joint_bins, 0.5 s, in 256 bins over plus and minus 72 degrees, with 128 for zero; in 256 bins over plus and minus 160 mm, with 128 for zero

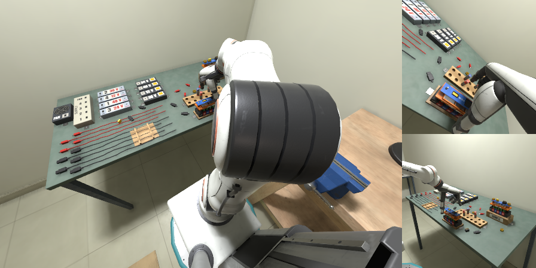R joints 39 -10 118 16 45 -66, 499 -253 126, 2 -11 -99, 100 -6 3, 96, tips 21 -14 176, 21 144 177, 9 62 106, -14 57 94, -30 56 84. Torso joints 351. Base. Camera 3 116 589, 50 -32 -80, -54 -84 0

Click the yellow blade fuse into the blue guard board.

114 127 130 130 129 128 110 128 147 129 128 111 128 128 128 128 128 128 128 128 128 128 128 128 128 128
